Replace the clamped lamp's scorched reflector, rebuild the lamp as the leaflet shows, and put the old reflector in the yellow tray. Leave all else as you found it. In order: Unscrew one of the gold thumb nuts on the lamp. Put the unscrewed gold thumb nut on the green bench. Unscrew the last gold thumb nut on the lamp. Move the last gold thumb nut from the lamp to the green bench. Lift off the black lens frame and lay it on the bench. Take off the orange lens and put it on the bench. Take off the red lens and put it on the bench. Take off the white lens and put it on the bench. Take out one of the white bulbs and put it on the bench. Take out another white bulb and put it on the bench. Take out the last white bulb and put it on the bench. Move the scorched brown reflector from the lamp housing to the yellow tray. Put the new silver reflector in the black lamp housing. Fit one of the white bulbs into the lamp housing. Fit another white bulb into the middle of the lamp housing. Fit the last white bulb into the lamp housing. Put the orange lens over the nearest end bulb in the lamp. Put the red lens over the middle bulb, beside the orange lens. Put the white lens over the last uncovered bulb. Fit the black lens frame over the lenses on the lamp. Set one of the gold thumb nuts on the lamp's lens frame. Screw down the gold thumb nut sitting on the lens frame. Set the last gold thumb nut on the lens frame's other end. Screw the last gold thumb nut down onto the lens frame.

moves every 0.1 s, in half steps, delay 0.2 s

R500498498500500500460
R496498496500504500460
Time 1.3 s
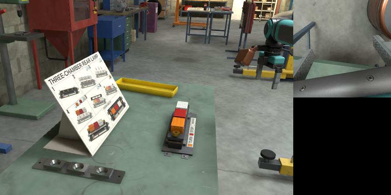C523 R635596519500600500518500402110

R487498489500508500460
R473498480500518500478
R454496466500530500500
R441496457500540500500
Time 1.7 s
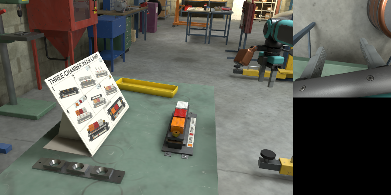C523 R634596519500600500516500401060

R432496450500546500500
R426496448502550500500
R424498448500552502500
R422496446502552502500
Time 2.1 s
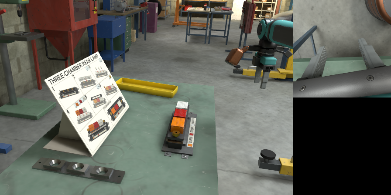C523 R626596513500600500498500400060

R424498446500552502500
R424496446500552500500
R424498446500552500500
R422496446500552502500
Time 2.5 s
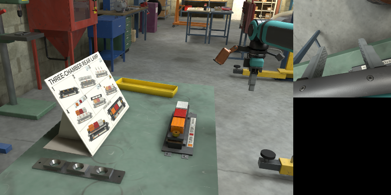C523 R612595504500600500466500406060

R424496446502552502500
R424498446500550502500
R424498446500550500500
R424498446500552502500
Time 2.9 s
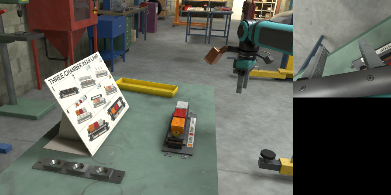C523 R600595496500600500440500420060

R424498446500552502500
R424498446500552502500
R424498446500552500500
R424500446500552500500
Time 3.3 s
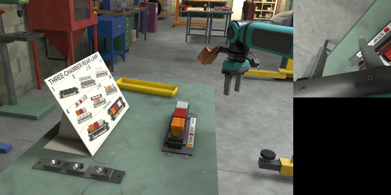C523 R587595488500600500420500440060

R424500446500552500500
R424498446500552502500
R424498446500552502500
R424498446500552502500
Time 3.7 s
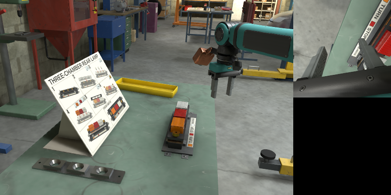C523 R575596480501600500406501465060

R424500446500552502500
R424502446500552502500
R426502446500552500500
R426502446500550500500
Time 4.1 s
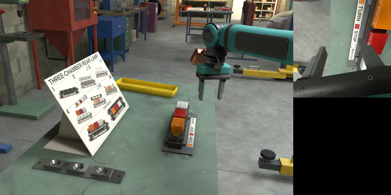C523 R562596472500600500400500494060

R424502446500550500500
R424504446500552502500
R424506446500552502500
R426508448500550502500
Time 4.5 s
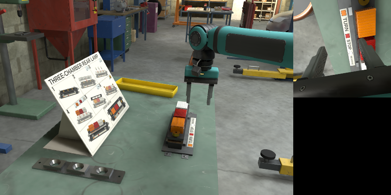C523 R550597464501600500402501522060

R430510450500548502500
R439514457500542502500
R454516466500532500500
R472514478498520500500
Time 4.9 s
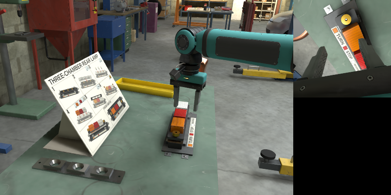C523 R538598456500600501412500548060

hold
hold
hold
hold
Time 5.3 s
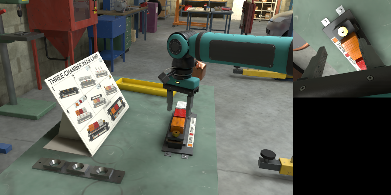C523 R533601452501600500418500558060

hold
hold
R504496498
hold
R504494496
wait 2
R502498498
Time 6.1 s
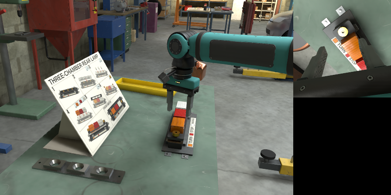C523 R533600452500600500418500558060

hold
R502498500500500500474
R500506498
R500516498
R496538496
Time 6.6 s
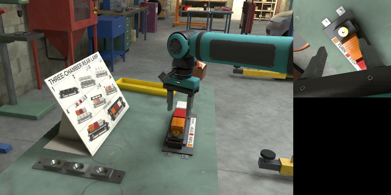C523 R533600452500600500418500558060

R494560496
R494580496
R496588498
R500582498
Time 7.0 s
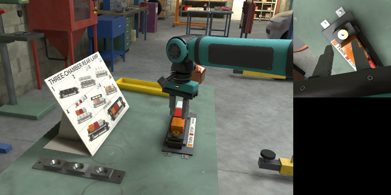C523 R532605452500600500418501558034

R502564498
R502542498
R502522498
hold
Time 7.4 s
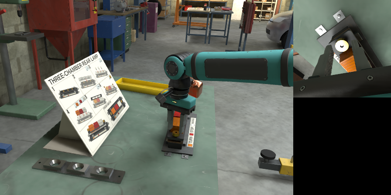C523 R531617452501600499418501558034

R502502498
hold
R502498498502500500466
hold
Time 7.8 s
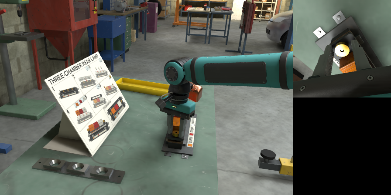C523 R532622452500600500418501558034

hold
hold
R502498500500498502500
R502498500500484502500
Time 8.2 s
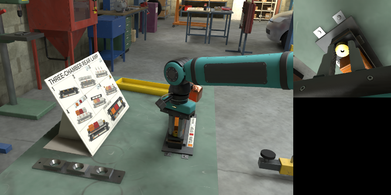C523 R532622451501600500418500558023

R502498500500470502500
R502498500500458500500
R502498500500454500500
R502498500500452500500
R502498500500450500500
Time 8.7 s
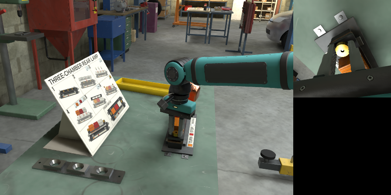C523 R532622451500600500412500548023

R502498500500450500500
R502498500500450500500
R500498500500450500500
R500498500500452502500
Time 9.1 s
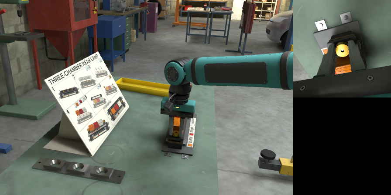C523 R532622451500600500403500524023

R500498500500452502500
R500498500500456502500
R500498500500468502500
R500498500500482502511
